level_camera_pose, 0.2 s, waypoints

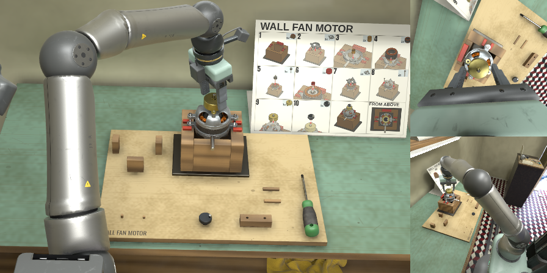R 61 981 1275, 13 99 8, 56 0 -83, 60. Base. Camera 1191, 3 65 76, 100 -4 0
R515745569513599508556500417060 B500500500

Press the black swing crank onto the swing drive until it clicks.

R515740568513599508556500417048
